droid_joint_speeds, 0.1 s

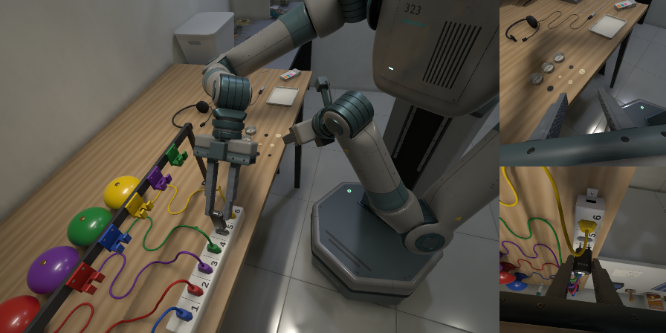R joints 56 38 -57 120 -132 79 -145, 650 -103 113, 54 35 -76, -55 84 0, 34. L joints 28 -4 -45 128 56 -107 162, 336 -177 99, -17 -68 -71, -97 24 0, 59. Torso joints 687. Camera 742 229 596, -34 -59 -73, -79 60 -12

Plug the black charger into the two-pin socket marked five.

[-0.12, 0.02, -0.05, -0.05, -0.11, -0.13, -0.03, 1.00, 0.00, 0.00, 0.00, 0.00, 0.00, 0.00, 0.00, 0.54, 0.000]
